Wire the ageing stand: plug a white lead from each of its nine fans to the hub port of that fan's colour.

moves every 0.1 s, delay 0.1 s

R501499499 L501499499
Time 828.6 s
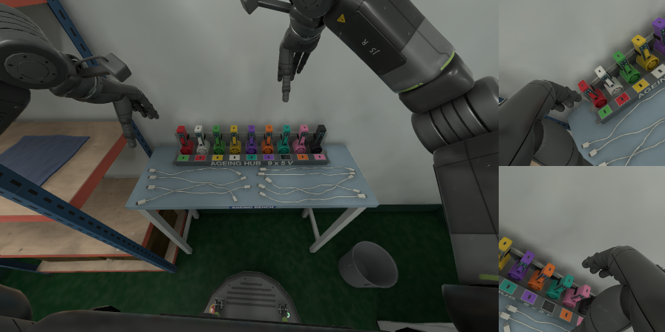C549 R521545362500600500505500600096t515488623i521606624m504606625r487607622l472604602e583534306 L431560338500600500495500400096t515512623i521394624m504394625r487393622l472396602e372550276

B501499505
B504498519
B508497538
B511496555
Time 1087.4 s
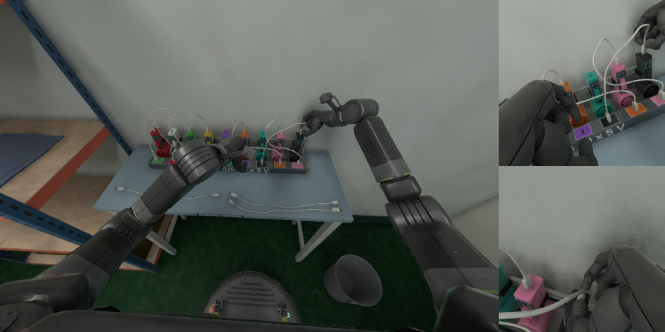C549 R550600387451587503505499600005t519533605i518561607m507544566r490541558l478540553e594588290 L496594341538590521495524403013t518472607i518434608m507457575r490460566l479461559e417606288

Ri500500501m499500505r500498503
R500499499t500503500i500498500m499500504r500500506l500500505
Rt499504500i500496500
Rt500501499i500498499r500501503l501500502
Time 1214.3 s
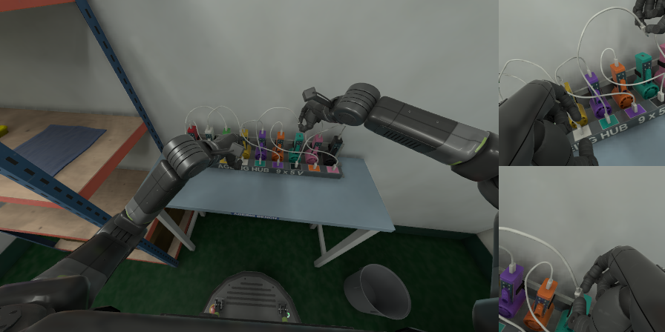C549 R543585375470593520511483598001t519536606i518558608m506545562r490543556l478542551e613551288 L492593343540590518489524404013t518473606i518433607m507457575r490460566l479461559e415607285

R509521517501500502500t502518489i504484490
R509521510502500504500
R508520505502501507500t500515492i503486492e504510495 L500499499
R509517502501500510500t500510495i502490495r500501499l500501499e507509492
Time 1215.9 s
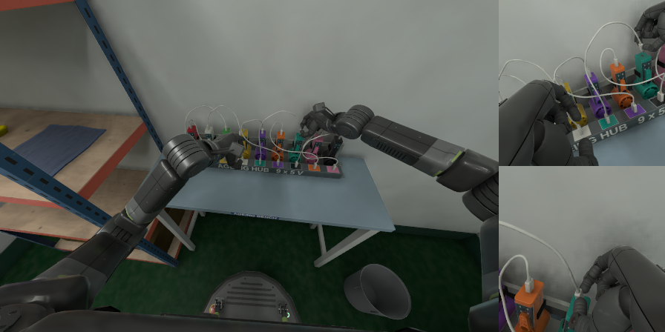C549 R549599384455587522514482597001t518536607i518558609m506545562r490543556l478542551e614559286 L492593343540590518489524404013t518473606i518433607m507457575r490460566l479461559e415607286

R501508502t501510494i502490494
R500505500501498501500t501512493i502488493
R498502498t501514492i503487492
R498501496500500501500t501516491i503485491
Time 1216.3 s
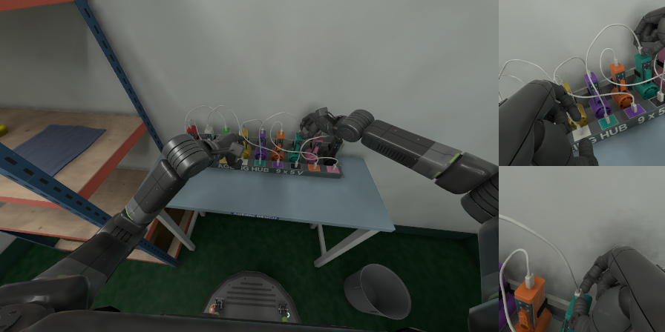C549 R549602385452585521508480598001t518536607i518557608m506545562r490543556l478542551e614561285 L492593343540590518489524404013t518473606i518433607m507457575r490460566l479461559e415607285

R498500496t502517489i504484489
R499500496498500500500t502519488i504482488
R500501497495500498500
R501501499492501496500
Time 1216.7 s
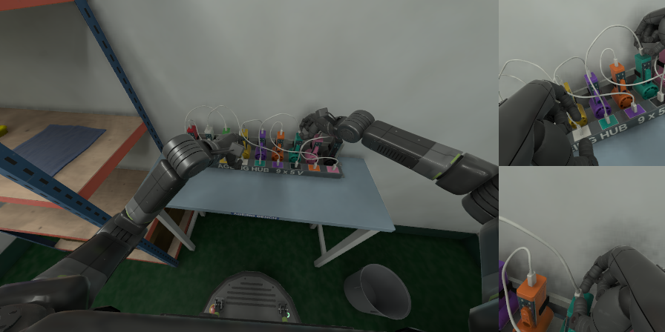C549 R548602384452585520508482598001t518536607i518558608m506545562r490543556l478542551e614561285 L492593343540590518489524404013t518473606i518433607m507457575r490460566l479461559e415607285

R502502501490501495500
R503502502489501494500
R505504501491501492500
R504504500493501491500
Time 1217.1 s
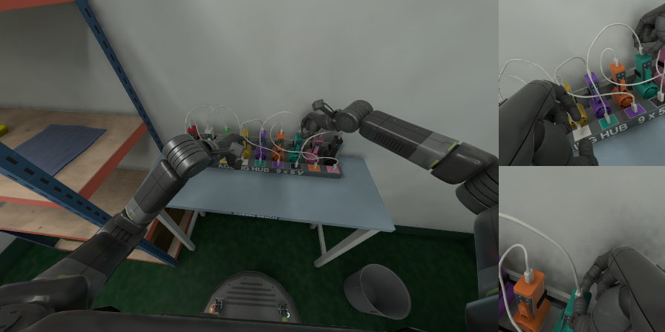C549 R549602385458590509508494599000t518536607i519558608m506545562r490543556l478542551e612558289 L492593343540590518489524404013t518473606i518433607m507457575r490460566l479461559e415607286

R505506500496501493500
R502506499498500497500
hold
hold
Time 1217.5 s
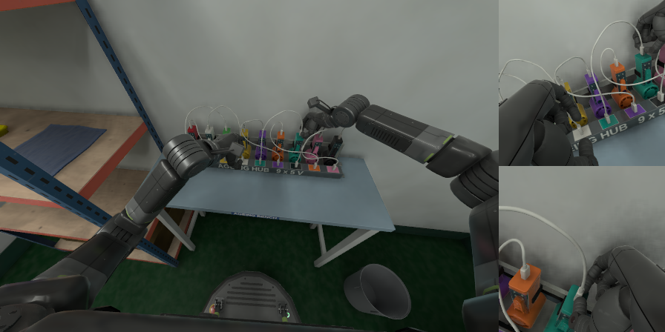C549 R551603385464593505508497600000t519536606i519558608m506545562r490543556l478542551e609556292 L492593343540590518489524404013t518473606i518433607m507457575r490460566l479461559e415607286

hold
R500502499
R499500499500500500500t501514492i503487491m500499503r500499502l500499501
R499499499t500504498i501497497m500498507r500496504l501499503
Rt499497500i500504499m500500508r500498508l500499505
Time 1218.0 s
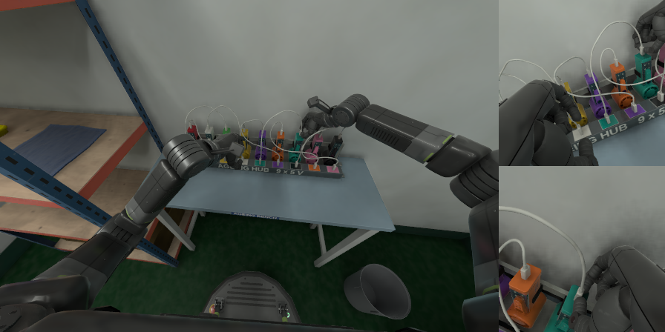C549 R550602385464593505508498600000t518536606i518557608m506545563r490543556l478541551e609556292 L492593343540590518489524404013t518473606i518433607m507457575r490460566l479461559e415607286

Rt499496501i499505500m500500508r500499507l500499504
R500498499t499495501i499505500r500500505
R499494499500501504500i499502500m500499504l500500502
R497490499500502507500t500499500m500500502r500500502
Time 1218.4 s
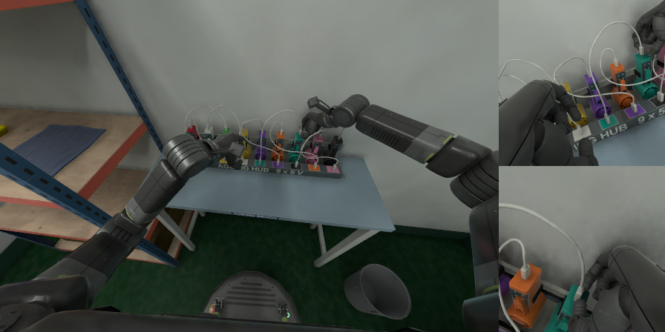C549 R550603385464593505508498600005t518533607i518562608m506544572r490540564l478540556e609556291 L492593343540590518489524404013t518473606i518433607m507457575r490460566l479461559e415607286

R497489499499503509500i500499500
R497489499499502508500l500500502
R498492499500501505500
hold
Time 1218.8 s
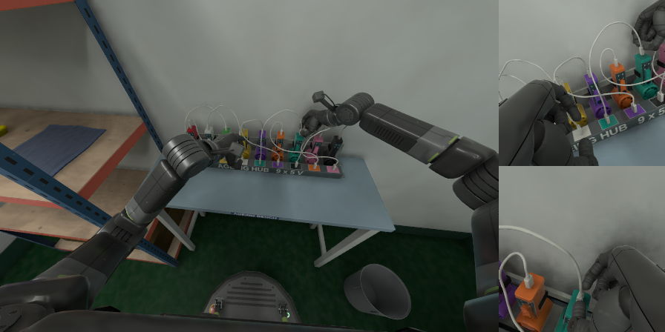C549 R549599385455589505511500599006t518531607i518563608m506543574r490540566l478540558e610556290 L492593343540590518489524404013t518473606i518433607m507457575r490460566l479461559e415607286

Rl501499501
R499499499500500500500t500503499i500497500
Rt500505499i501495500
hold
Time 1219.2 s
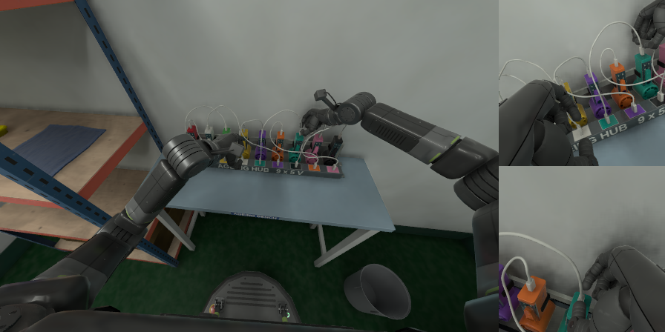C549 R549598385453588506511500599006t518532607i518562608m506543574r490540566l479539560e610556290 L492593343540590518489524404013t518473606i518433607m507457575r490460566l479461559e415607285

Rt500503500
hold
Rt500497500
Rt500500499i500496499m500500499r500500499l500500499
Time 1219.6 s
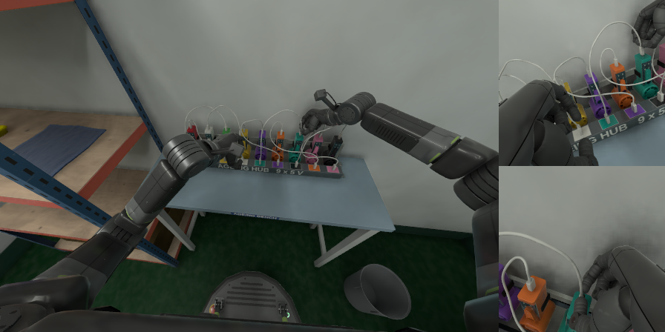C549 R549598385453588506511500599000t518537606i519558608m506543574r490540566l479539560e610556290 L492593343540590518489524404013t518473606i518433607m507457575r490460566l479461559e415607285

Rt500499500i500499500m500500501l500500501
Rt500501499i500498499m500500501l500500499
Rt501505498i501495498m500500498r500500498l500500498
Rt501508496i502492496m500500497r500500497l501500497
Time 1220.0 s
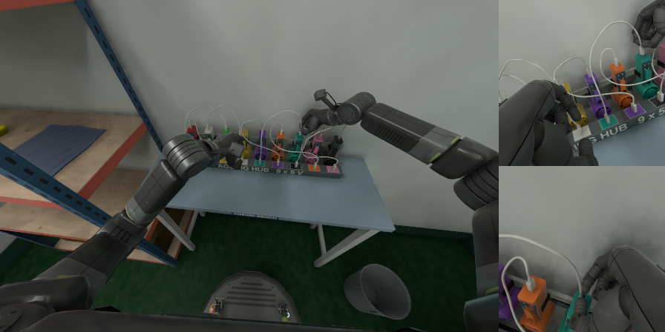C549 R549598385453588506511500599000t518536605i519556607m506543574r490540566l479539559e610556290 L492593343540590518489524404013t518473606i518433607m507457575r490460566l479461559e415607285

R500501499t501506498i501494497m500500497r500500497
R500503499t499499502i499504501m500500502r500500502l500500502
R500507499r500500502l500500502
R500510499t499498502i499505502e499500501
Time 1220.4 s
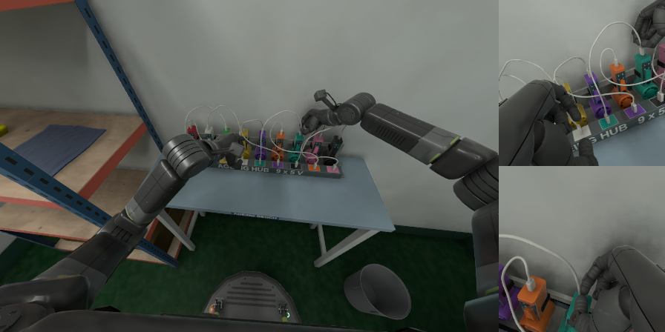C549 R549599385453588506511499599000t518538605i519555607m506543573r490540564l479539558e610556290 L492593343540590518489524404013t518473606i518433607m507457575r490460566l479461559e415607286

R500512499i499503502r500500501l500500501e499500501
R500514499t498497503e499504500
R500515498i499502502
Rt499500501i500499500m500500499r500500499l500500499
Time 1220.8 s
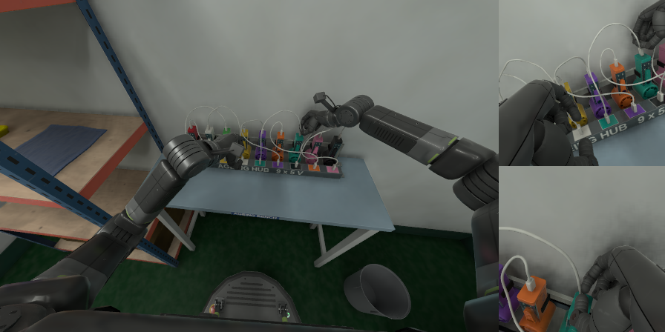C549 R549600386453588507511498599000t519539604i519557607m506543574r490540566l479539559e610556291 L492593344540590518489525404013t518473606i518433607m507457575r490460566l479461559e415607286

Rt499502500i500496499m500500497r500500497l501500497
Rt500503500i501496499m500500498r500500498l501500498
R500504499t499500501i500499500
R501497499498500499500t499497502i500502501m500500501r500500501l500500501
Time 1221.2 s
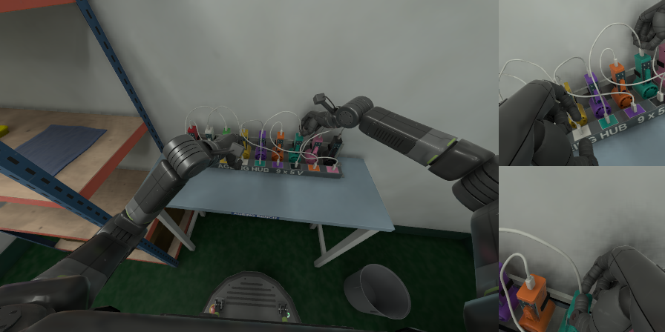C549 R549600386453588507511498599000t519539604i519556606m506544572r490540564l479539557e610557291 L492593344540590518489525404013t518473606i518433607m507457575r490460566l479461559e415607286

R504493499498500494500t499492504i499507502m500500502r500500502l500500502
R507490499498500488500t499491502
R509488498498500484500
R509489497499501485500
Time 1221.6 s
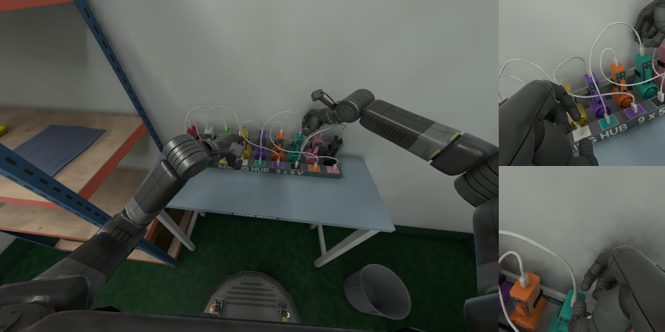C549 R551598385463593504511500599006t518532607i518562608m506543574r490540566l479539559e609554291 L492593343540590518489524404013t518473606i518433607m507457575r490460566l479461559e414607285

R506492498499501490500t500499500
hold
Rt500501500
hold
